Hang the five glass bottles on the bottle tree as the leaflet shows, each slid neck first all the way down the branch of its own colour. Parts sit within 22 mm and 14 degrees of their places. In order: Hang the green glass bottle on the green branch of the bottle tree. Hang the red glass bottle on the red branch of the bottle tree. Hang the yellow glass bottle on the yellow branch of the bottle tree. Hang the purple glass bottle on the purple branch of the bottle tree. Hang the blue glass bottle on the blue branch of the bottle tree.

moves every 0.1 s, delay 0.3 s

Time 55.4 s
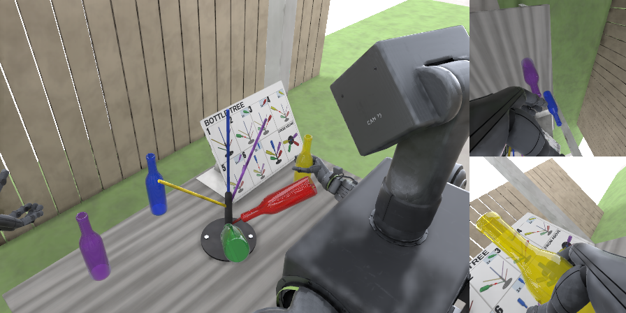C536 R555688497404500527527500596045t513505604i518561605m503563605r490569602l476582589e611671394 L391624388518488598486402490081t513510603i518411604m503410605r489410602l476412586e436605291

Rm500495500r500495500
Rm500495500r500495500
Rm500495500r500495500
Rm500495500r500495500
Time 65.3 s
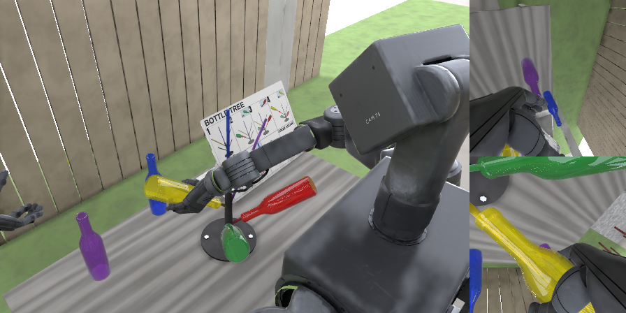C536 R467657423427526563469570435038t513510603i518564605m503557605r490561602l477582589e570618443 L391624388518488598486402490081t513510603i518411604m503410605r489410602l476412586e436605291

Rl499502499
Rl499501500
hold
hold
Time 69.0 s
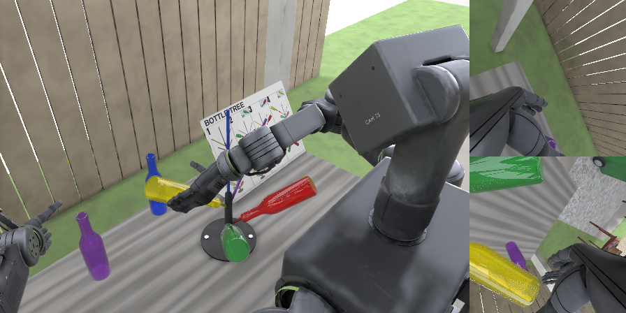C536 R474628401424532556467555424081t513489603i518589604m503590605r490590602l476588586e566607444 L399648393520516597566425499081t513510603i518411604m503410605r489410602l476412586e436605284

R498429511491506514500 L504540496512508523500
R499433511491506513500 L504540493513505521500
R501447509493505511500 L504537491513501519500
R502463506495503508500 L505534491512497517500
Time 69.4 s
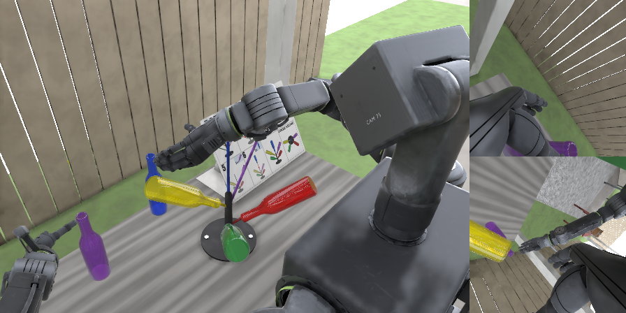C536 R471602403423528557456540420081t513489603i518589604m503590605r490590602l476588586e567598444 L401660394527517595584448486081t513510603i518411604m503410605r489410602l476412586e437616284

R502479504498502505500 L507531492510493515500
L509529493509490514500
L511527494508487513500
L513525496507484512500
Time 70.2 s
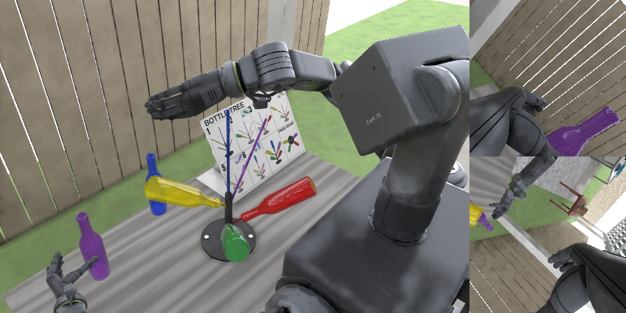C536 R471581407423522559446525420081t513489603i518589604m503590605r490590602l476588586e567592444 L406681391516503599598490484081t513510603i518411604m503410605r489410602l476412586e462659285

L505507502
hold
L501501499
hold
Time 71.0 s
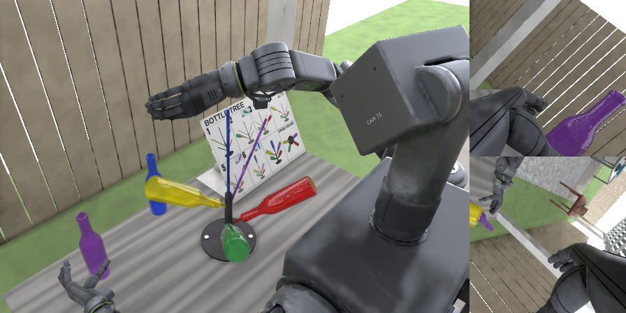C536 R471581407423522559446525420081t513489603i518589604m503590605r490590602l476588586e567592444 L410688393493500600600500507081t513510603i518411604m503410605r489410602l476412586e485674297

R500499498
hold
hold
hold
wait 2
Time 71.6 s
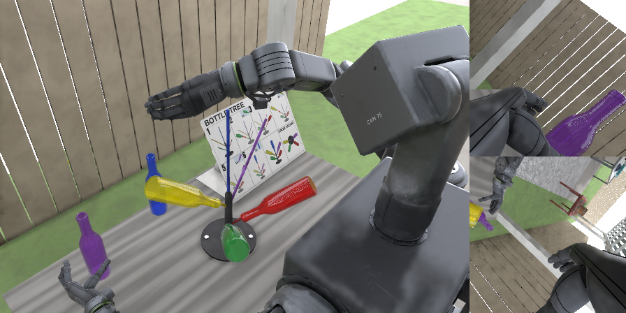C536 R471581406423522559446525420081t513489603i518589604m503590605r490590602l476588586e567592444 L410688393493500600600500507081t513510603i518411604m503410605r489410602l476412586e485674297

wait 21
L499499515500499500500t500498501i500502501m500502500r500502500l500501501
L497499531t500496501i500505501m500505500r500505500l500503502
R501500500 L496499542t500496501r500505500
L496499543t500495500i500505500m500505500r500505500l500503502
L497498536t500494500i500505500m500505500r500505500l500503502
L498498527t500495500i500505500m500505500r500505500l500504502
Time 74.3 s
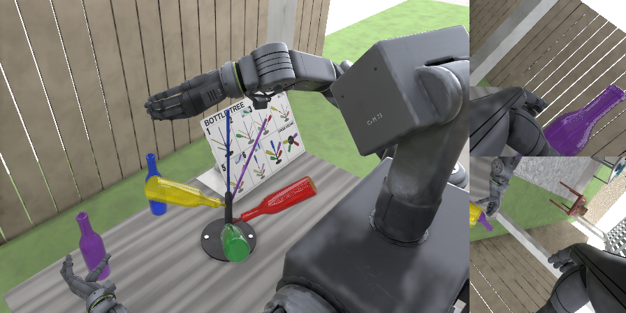C536 R471580406423522559446525420081t513489603i518589604m503590605r490590602l476588586e567592444 L410688397493500600600500507081t513509604i518413605m503412605r490412602l476413586e484673301

L499498518t500494500i500505500m500505500r500505500l500504502
L500499511t500494500i500505500m500505500r500505500l500504502
Lt500494500i500505500m500505500r500505500l500504502
Lt500494500i500505500m500505500r500505500l501500500
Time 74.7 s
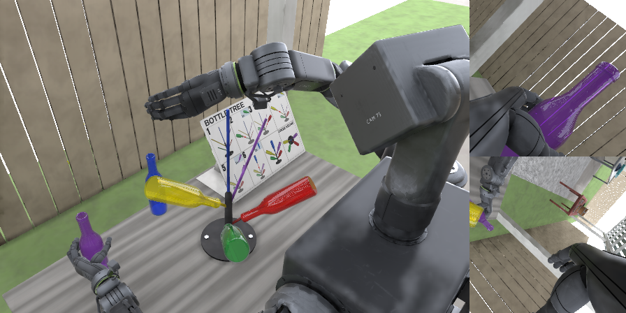C536 R471581407423522559446525420081t513489603i518589604m503590605r490590602l476588586e567592444 L408688411493500600600500507069t513501604i518421605m503419605r490419602l476418589e482670314

Lt500494500i500505500m500505500r500505500l500499499
Lt500495500i500505500m500505500r500505500
Lt500495500i500505500m500505500r500505500
Lt500501500i500505500m500505500r500505500
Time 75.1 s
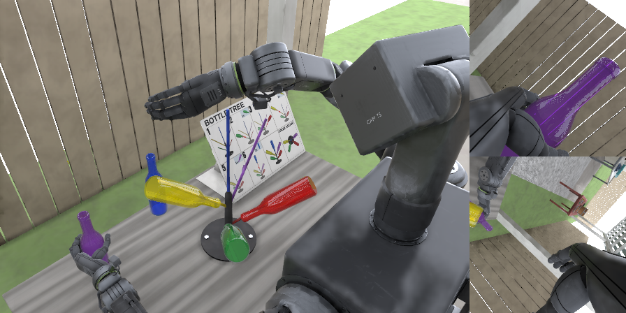C536 R471581407423522559446525420081t513489603i518589604m503590605r490590602l476588586e567592444 L408688413492500600600500508056t513494604i518427605m503425605r490425602l477421590e481668317

Li500505500m500505500r500505500
Li500505500m500505500r500505500
Li500505500m500505500r500505500
Li500505500m500505500r500505500
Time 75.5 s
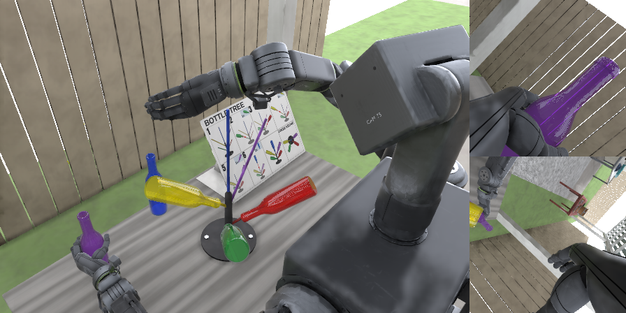C536 R471581407423522559446525420081t513489603i518589604m503590605r490590602l476588586e567592444 L408688413492500600600500508048t513493604i517433605m504431605r490431602l477421590e481668317

Li500505500m500505500r500505500
Li500502500m500505500r500505500
Li500499500m500505500r500505500
Lm500505500r500505500
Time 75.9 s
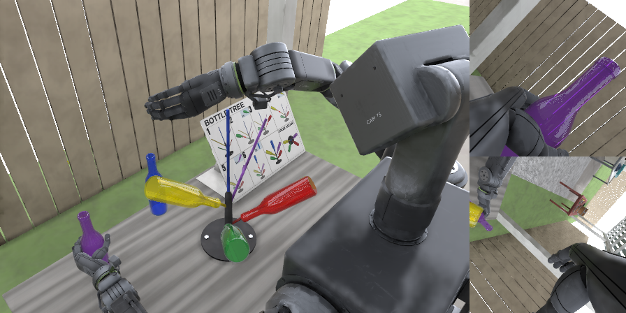C536 R471581407423522559446525420081t513489603i518589604m503590605r490590602l476588586e567592444 L408688413492500600600500508044t513495604i517438605m504437605r490437602l477422590e481668317

Lm500505500r500501500
Lm500505500
Lt500490500i500504499m500502499r500502499l500501500
Lt501472496i500513497m500505497r500504499l500502501
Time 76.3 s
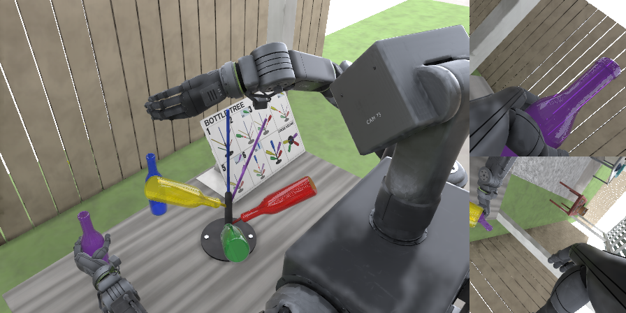C536 R471581407423522559446525420081t513489603i518589604m503590605r490590602l476588586e567592444 L408688413492500600600500508042t513495604i517438605m504443605r490441603l477422590e481668317

Lt503456487i499521493m500510495r500506498l500503501
Lt504454483i499522492m500513494r500508498l500503501
Lt503460486i499522493r501509497l500504501
Ll500505502
L500500499501500499500i501523493
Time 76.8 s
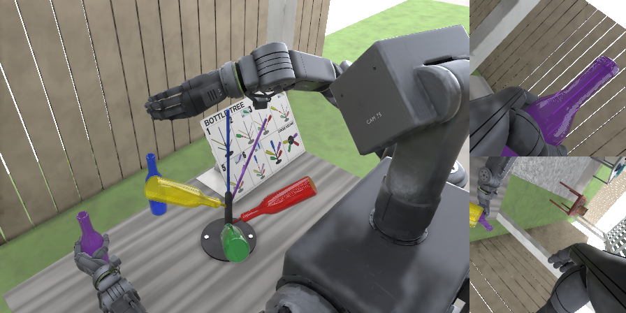C536 R471581407423522559446525420081t513489603i518589604m503590605r490590602l476588586e567592444 L408688413492500600600500508032t514487603i517441604m503444605r490441602l477423591e481668317

L501496500t501464487
L502489500501499498500
L501473500499501501500
L497453500493504506500
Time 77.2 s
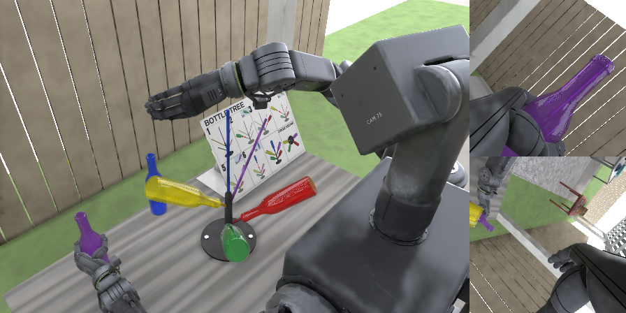C536 R471581407423522559446525420081t513489603i518589604m503590605r490590602l476588586e567592444 L408687413492500600600501508029t515484603i516440604m503445605r490442602l476424591e481668317

L493440500485509513500r500508498l501503501
L491436500477512519500
L491434501472514524500e441471469
L494430500470514527500t499464488l502503501e432457468
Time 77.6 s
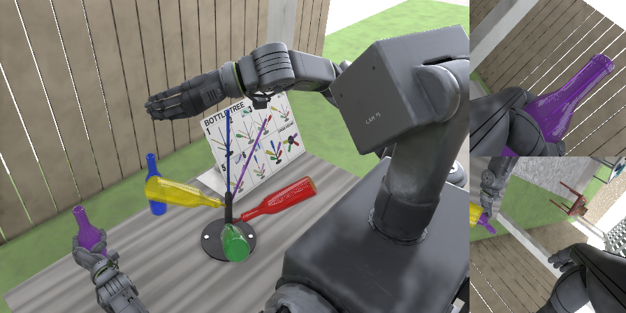C536 R471581407423522559446525420081t513489603i518589604m503590605r490590602l476588586e567592444 L408683413493501600600500507029t515484602i518441604m503445605r490442602l476424591e482669316

L497427498470514528500
L500427495470513529500
L502427493469513529500
L504427490469513529500
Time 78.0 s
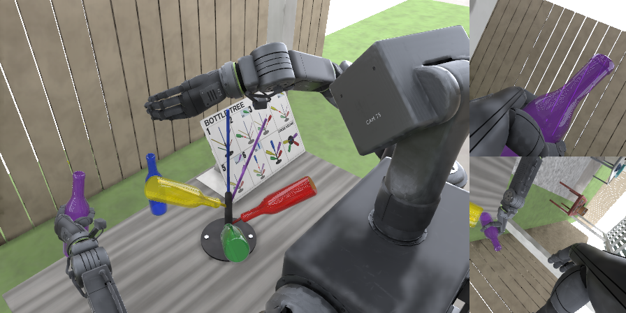C536 R471581407423522559446525420081t513489603i518589604m503590605r490590602l476588586e567592444 L405659414504531595596526488029t515485602i518441604m503445605r489442602l477423591e466662307

L505427488469514529500
L507426485470514529500t498464488i499522494l501502501
L508427484471515529500
L509429483472515528500
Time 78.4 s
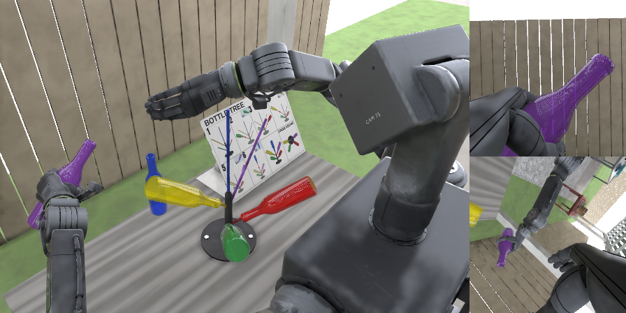C536 R471581406423522559446525420081t513489603i518589604m503590605r490590602l476588586e567592444 L405636413501562578579548461029t515485602i518441604m503445605r489442602l477423591e446640300

L509439485475513524500
L508453488481510518500
L506471492488506512500
L503485495t497464488i501523493r501508498l502501500
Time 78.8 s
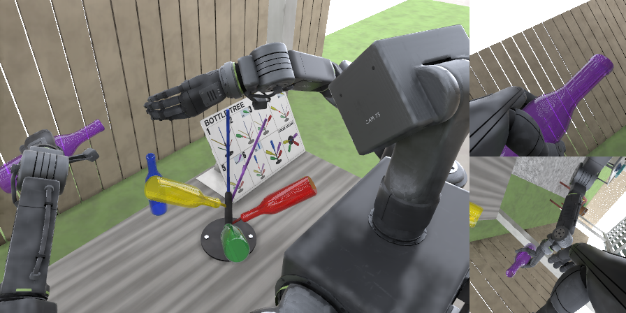C536 R471581406423522559446525420081t513489603i518589604m503590605r490590602l476588586e567592444 L407612407486583554552553433029t514485602i516440604m503445605r489442602l477423591e437618299

L502494498
hold
hold
L502498499
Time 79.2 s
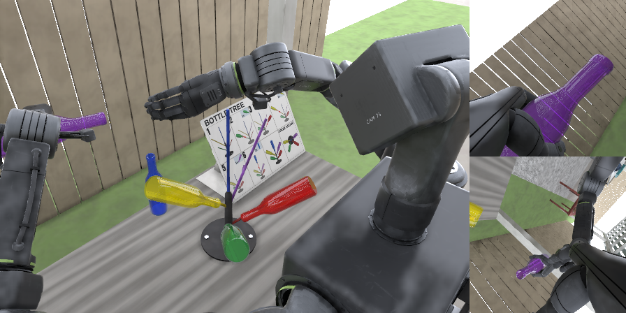C536 R471581407423522559446525420081t513489603i518589604m503590605r490590602l476588586e567592444 L408600403475588541536548420029t514485602i516440604m503445605r489442602l476423591e436608300

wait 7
Lt496464488i500521494r501509497l501501500
hold
hold
hold
hold
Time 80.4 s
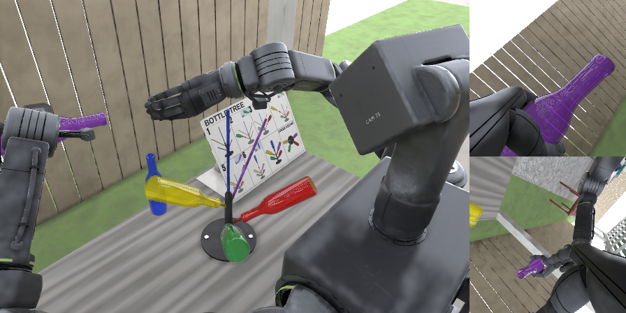C536 R471581407423522559446525420081t513489603i518589604m503590605r490590602l476588586e567592444 L408600403475588541536548420029t514485602i517441604m503445605r489442602l477422591e436607300

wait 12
Lt499464489l500501500
hold
hold
hold
hold
hold
hold
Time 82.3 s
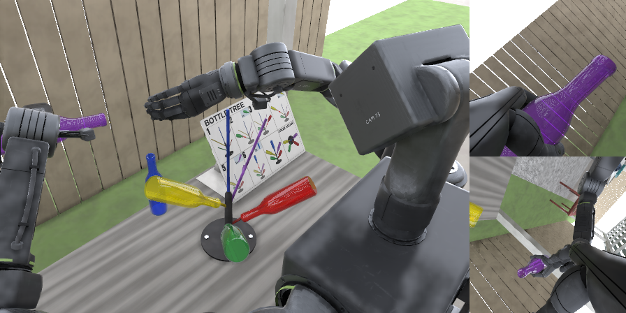C536 R471581407423522559446525420081t513489603i518589604m503590605r490590602l476588586e567592444 L408600403475588541536548420030t512485602i517441604m503446605r490442602l477421590e436607300

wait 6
B499497496
B498490487
B495479473
L506497503499501501500 B492469460
R508499504499500501500 B489460448
Lt500463489m501512494l501500500 B487452439
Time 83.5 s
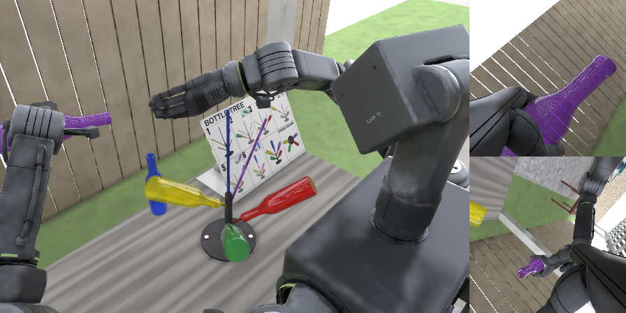C536 R474581409424522562444525421081t513489603i518589604m503590605r490590602l476588586e571592445 L412600408476588542534548419030t512485602i517441604m503446605r490442602l477421590e437607303

B486447431
R501499498 B484444427
Ll500499499 B483442424
B483442424
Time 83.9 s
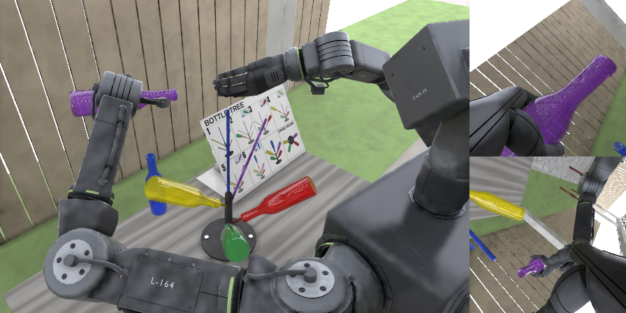C536 R508581432435522573431524431081t513489603i518589604m503590605r490590602l476588586e604592450 L446600441483588545520547414029t512485602i517441604m503446605r490442602l477421590e451607330

B484444427
B486448433
L499499498 B488454441
B490462451
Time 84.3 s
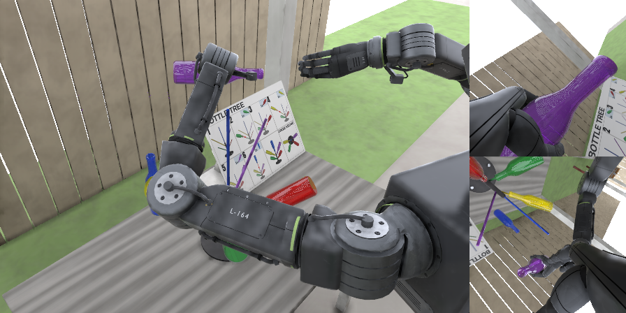C536 R557581453453522585418524448081t513489603i518589604m503590605r490590602l476588586e654592450 L498600476494588547500547412030t512485603i518441604m503446605r490442602l477420590e478607366

B493471462
B496481475
B498492489
hold
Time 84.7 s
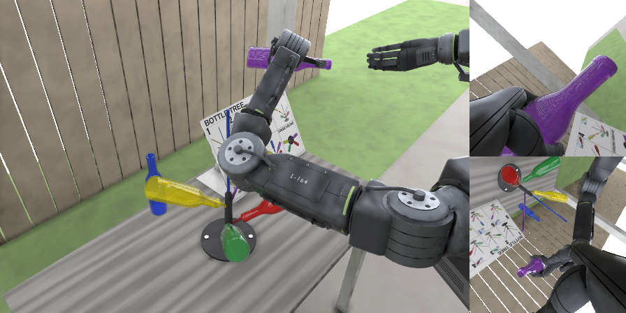C536 R594581462466522591411524461081t513489603i518589604m503590605r490590602l476588586e694592441 L539600492500588548487547413030t512485603i518441604m503446605r490442602l477420590e506607390

hold
Lt501463489i499520494
hold
hold
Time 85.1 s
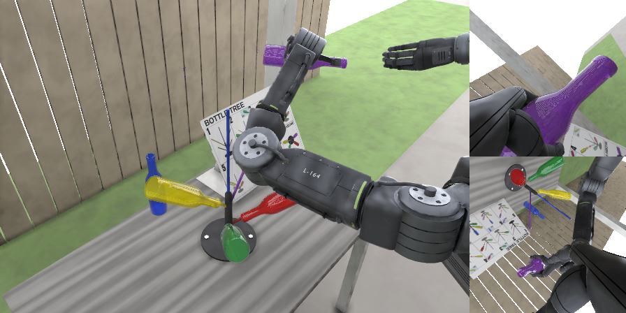C536 R603581463471522593409524466081t513489603i518589604m503590605r490590602l476588586e703592438 L550600496503588548483547414030t512485603i518441604m503446605r490442602l477420590e514607395

hold
hold
hold
hold
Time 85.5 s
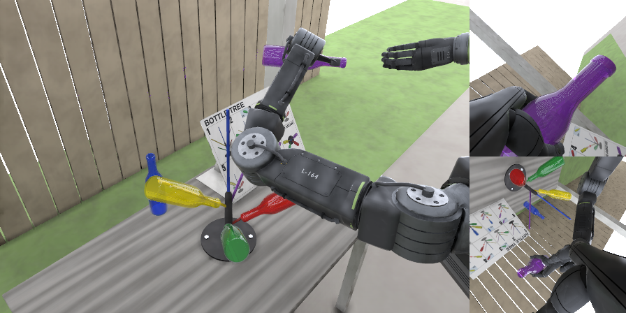C536 R603581462471522593409524466081t513489603i518589604m503590605r490590602l476588586e703592438 L550600496503588548483547414029t512485603i516441604m503446605r490442602l477420590e514607396

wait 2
L501499500500502505500
L501500501499504510500
L500501504499508520500t502464489l499499500
L499502506498511528500
